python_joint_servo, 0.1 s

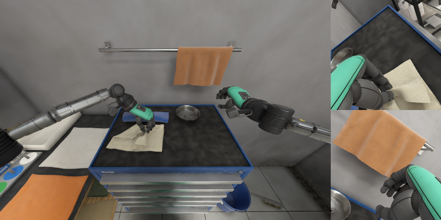R joints 62 84 -69 132 6 -41 88, 519 -248 307, 64 13 -76, 76 1 65, 24, tips 15 28 124, 21 66 126, 4 67 125, -12 66 121, -28 68 110. L joints 72 44 -74 92 107 -70 -49, 457 89 181, -8 0 -100, 1 100 0, 0, tips 13 -36 125, 17 -52 126, 4 -51 125, -13 -47 122, -28 -49 110. Torso joints 362. Base. Head 0 36. Camera 100 0 581, 79 0 -61, 0 -100 0
right.servo_j([1.079, 1.473, -1.202, 2.300, 0.103, -0.716, 1.540])
right.gripper.move(0.024)
right.move_thumb(0.015, 0.028, 0.124)
right.move_index(0.021, 0.066, 0.126)
right.move_middle(0.004, 0.067, 0.125)
right.move_ring(-0.012, 0.066, 0.121)
right.move_little(-0.028, 0.068, 0.110)
left.servo_j([1.264, 0.776, -1.292, 1.602, 1.862, -1.225, -0.848])
left.gripper.move(0.000)
left.move_thumb(0.013, -0.036, 0.125)
left.move_index(0.017, -0.052, 0.126)
left.move_middle(0.004, -0.051, 0.125)
left.move_ring(-0.013, -0.047, 0.122)
left.move_little(-0.028, -0.049, 0.110)
torso.move(0.362)
base.move(0.000, 0.000, 0.000)
head.move(-0.001, 0.629)

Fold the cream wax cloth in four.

right.servo_j([1.073, 1.515, -1.198, 2.287, 0.108, -0.662, 1.548])
right.move_thumb(0.014, 0.028, 0.125)
right.move_index(0.021, 0.067, 0.126)
right.move_little(-0.027, 0.068, 0.110)
left.servo_j([1.255, 0.754, -1.299, 1.595, 1.847, -1.208, -0.839])
left.move_thumb(0.018, -0.062, 0.115)
left.move_index(0.019, -0.037, 0.120)
left.move_middle(0.004, -0.045, 0.122)
head.move(-0.003, 0.629)
